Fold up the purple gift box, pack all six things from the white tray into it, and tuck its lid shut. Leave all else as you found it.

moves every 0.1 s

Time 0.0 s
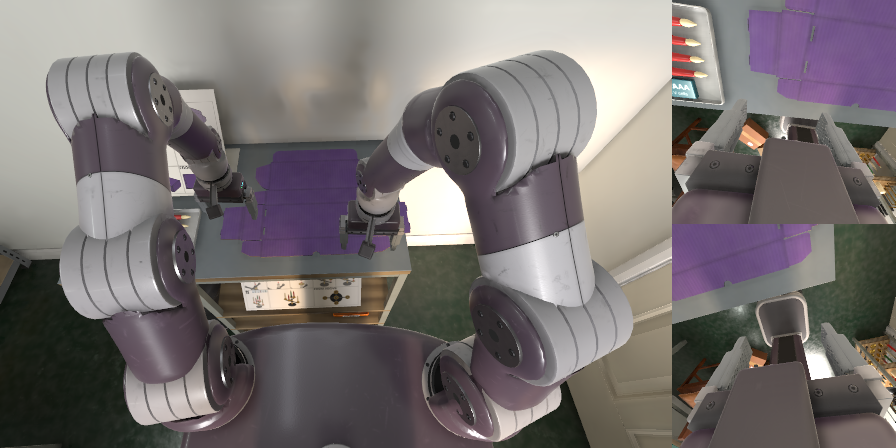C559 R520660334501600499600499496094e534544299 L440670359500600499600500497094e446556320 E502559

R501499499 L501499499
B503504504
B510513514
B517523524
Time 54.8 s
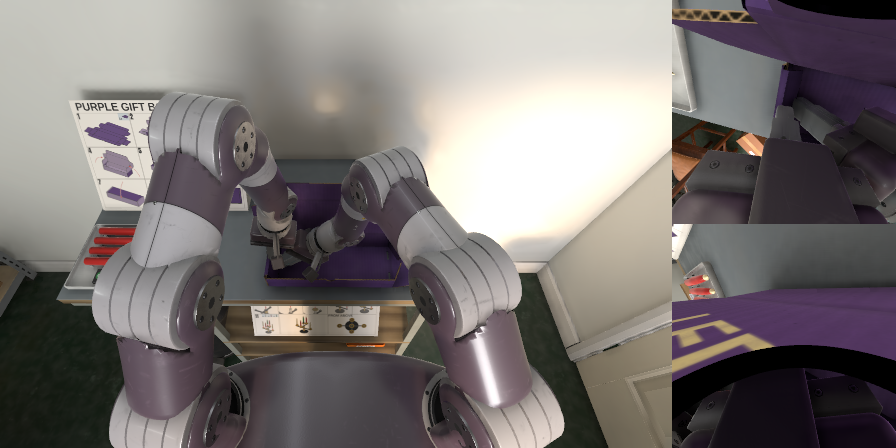C555 R467689353429570502570571498000e519585327 L462678352481598505598519499000e467560320 E500555

hold
hold
hold
hold
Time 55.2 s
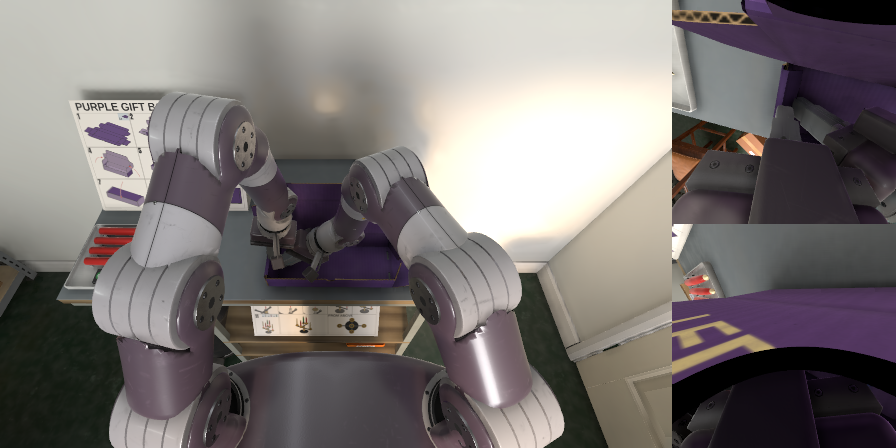C555 R466689353429570502570571498000e519585327 L462678352481598505598519499000e467560320 E500555

hold
hold
R498498500 L499501498500500495500
R497498500 L499494498500500490500
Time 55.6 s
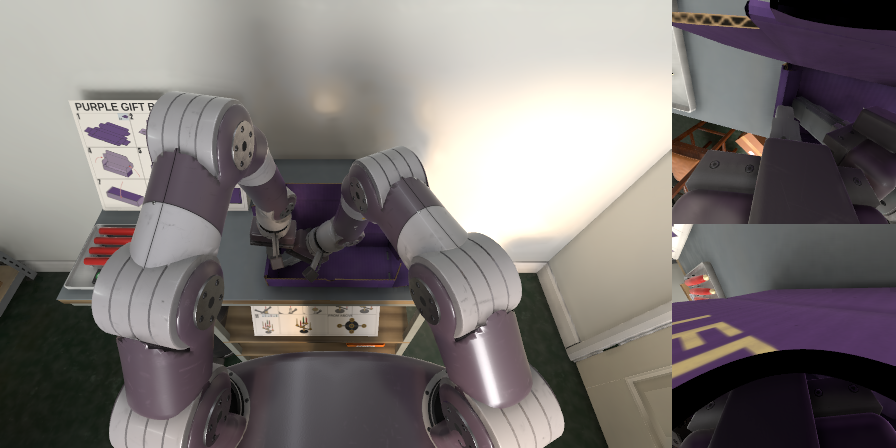C555 R466689353429570502570571498000e519585327 L462678352484599505599516499000e465559320 E500555

L497494498500501485500
R499499498 L496496499501501482500
L495498500502501481500
R500500499 L495498500502501480500
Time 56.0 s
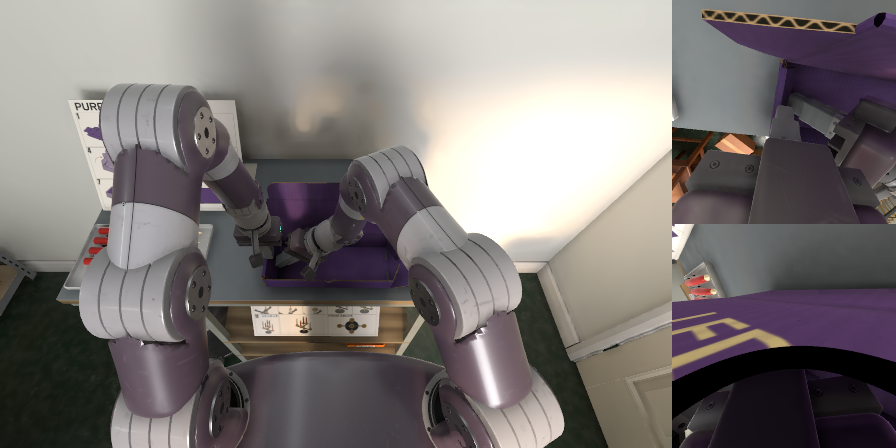C555 R466689352429570502570571497000e519584326 L461676351508600505600492498000e456556319 E500555

L496499499501502473500
L496499500500503465500
L497499502501503463500
L498501501501502467500
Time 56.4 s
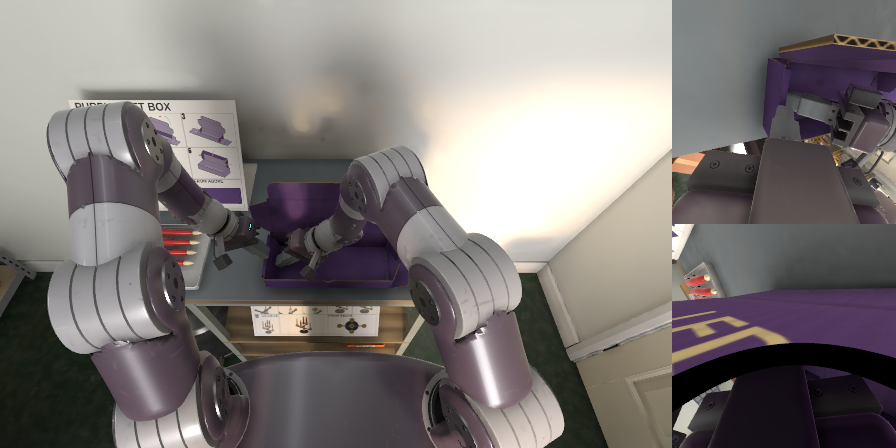C555 R466689352429570502570571497000e519584326 L459676351552585504586448495000e437565321 E500555

R498499499 L501503499501501479500
R495498499 L505505498
R491496499 L506504498500500498500
R489495499
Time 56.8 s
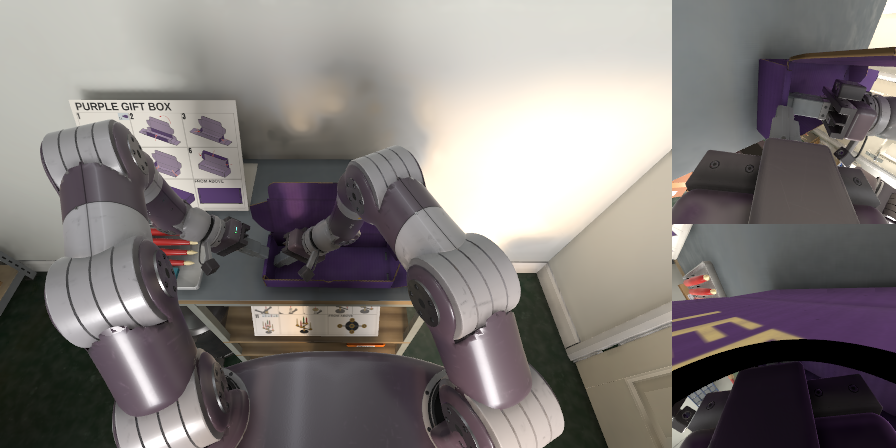C555 R464689352430571502571570497000e518584326 L460677352567574505574433494000e430572323 E500555

R491496500
L505504498
R494496500
hold
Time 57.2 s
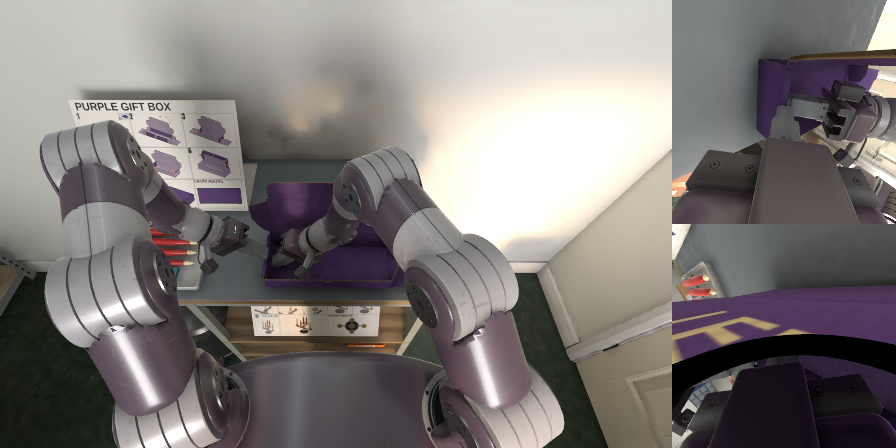C555 R463689352430572502572570497000e516584325 L459677352567574504574433494000e430572323 E500555

hold
hold
hold
hold
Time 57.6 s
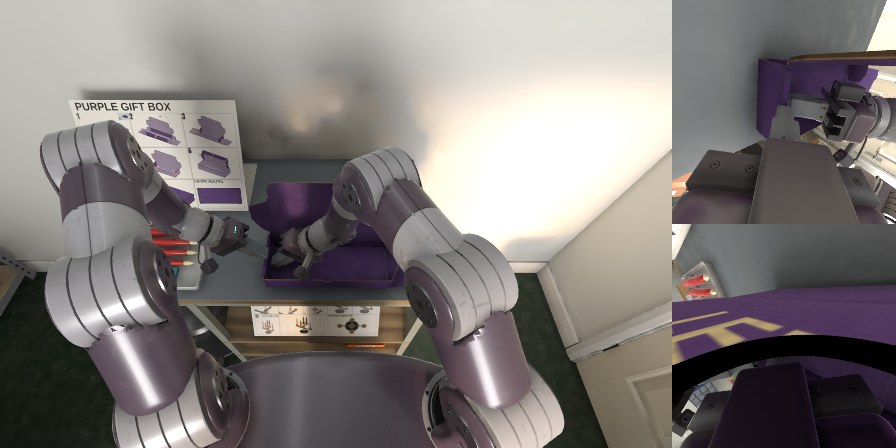C555 R463689352430572502572570497000e516584325 L459677352567574504574433494000e430572323 E500555

hold
R496496500
hold
hold
